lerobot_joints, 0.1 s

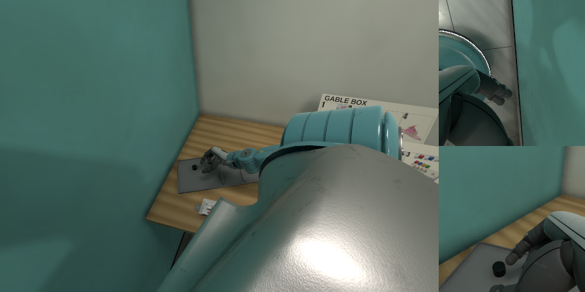R joints -27 54 -11 97 -38 -14 151, 372 -417 70, 50 49 -71, 71 -71 1, 19, tips 15 23 124, 15 70 125, 7 44 75. L joints -36 35 -19 98 45 -12 146, 220 240 -21, 80 -56 -24, 21 -12 97, 96, tips 15 12 123, 21 -106 124, 4 -106 125. Torso joints 420. Base. Head -58 48. Camera 77 -67 695, 36 -57 -74, -85 -53 0
{"right_j1.pos": -26.6, "right_j2.pos": 54.0, "right_j3.pos": -11.0, "right_j4.pos": 96.8, "right_j5.pos": -37.7, "right_j6.pos": -13.9, "right_j7.pos": 151.0, "right_grip.pos": 19, "right_thumb_x.pos": 15.3, "right_thumb_y.pos": 23.4, "right_thumb_z.pos": 124.4, "right_index_x.pos": 15.4, "right_index_y.pos": 70.1, "right_index_z.pos": 125.3, "right_middle_x.pos": 6.6, "right_middle_y.pos": 43.8, "right_middle_z.pos": 74.6, "left_j1.pos": -36.1, "left_j2.pos": 34.9, "left_j3.pos": -19.0, "left_j4.pos": 98.1, "left_j5.pos": 45.3, "left_j6.pos": -12.4, "left_j7.pos": 146.4, "left_grip.pos": 100, "left_thumb_x.pos": 15.2, "left_thumb_y.pos": 11.9, "left_thumb_z.pos": 123.1, "left_index_x.pos": 21.2, "left_index_y.pos": -105.6, "left_index_z.pos": 124.3, "left_middle_x.pos": 4.1, "left_middle_y.pos": -106.2, "left_middle_z.pos": 125.3, "t1.pos": 420.3, "forward.pos": 0.0, "left.pos": 0.0, "turn_left.pos": 0.0, "pan.pos": -58.0, "tilt.pos": 47.9}

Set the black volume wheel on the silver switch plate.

{"right_j1.pos": -22.9, "right_j2.pos": 46.6, "right_j3.pos": -12.0, "right_j4.pos": 99.3, "right_j5.pos": -29.7, "right_j6.pos": -31.1, "right_j7.pos": 145.0, "right_grip.pos": 19, "right_thumb_x.pos": 15.4, "right_thumb_y.pos": 23.4, "right_thumb_z.pos": 124.3, "right_index_x.pos": 15.3, "right_index_y.pos": 70.1, "right_index_z.pos": 125.3, "right_middle_x.pos": 6.5, "right_middle_y.pos": 43.8, "right_middle_z.pos": 73.8, "left_j1.pos": -36.1, "left_j2.pos": 34.9, "left_j3.pos": -19.0, "left_j4.pos": 98.2, "left_j5.pos": 45.2, "left_j6.pos": -12.5, "left_j7.pos": 146.4, "left_grip.pos": 100, "left_thumb_x.pos": 15.1, "left_thumb_y.pos": 11.9, "left_thumb_z.pos": 123.1, "left_index_x.pos": 21.2, "left_index_y.pos": -105.6, "left_index_z.pos": 124.3, "left_middle_x.pos": 4.1, "left_middle_y.pos": -106.1, "left_middle_z.pos": 125.3, "t1.pos": 420.1, "forward.pos": 0.0, "left.pos": 0.0, "turn_left.pos": 0.0, "pan.pos": -57.8, "tilt.pos": 47.9}
